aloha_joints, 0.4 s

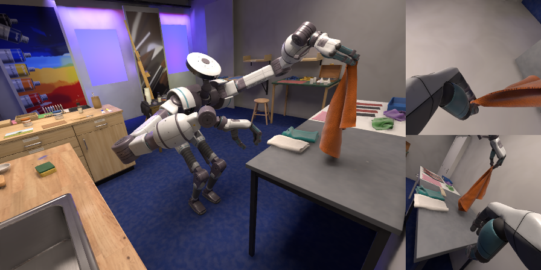R joints 91 68 -40 123 89 -51 -2, 688 -199 986, 26 29 -92, 59 71 39, 40, tips 21 28 153, 30 88 154, 6 88 154. L joints 152 39 -84 87 63 -63 -20, 934 177 1316, 72 46 -53, -57 82 -5, 0, tips 19 -45 154, 25 -64 155, 5 -60 155. Torso joints 279. Base. Camera 1176 -866 1407, -72 57 -41, 65 76 -8
[2.660, 0.676, -1.468, 1.520, 1.106, -1.106, -0.341, 0.00, 0.019, -0.045, 0.154, 0.025, -0.064, 0.155, 0.005, -0.060, 0.155, 1.588, 1.186, -0.703, 2.139, 1.553, -0.884, -0.028, 0.33, 0.021, 0.028, 0.153, 0.030, 0.088, 0.154, 0.006, 0.088, 0.154, 0.279, 0.000, 0.000, 0.000]

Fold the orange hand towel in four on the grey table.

[2.654, 0.692, -1.451, 1.629, 1.116, -1.072, -0.378, 0.00, 0.025, -0.076, 0.141, 0.029, -0.044, 0.146, 0.007, -0.051, 0.149, 1.588, 1.187, -0.702, 2.139, 1.555, -0.883, -0.029, 0.33, 0.022, 0.028, 0.153, 0.030, 0.088, 0.154, 0.006, 0.088, 0.154, 0.279, 0.000, 0.000, 0.000]
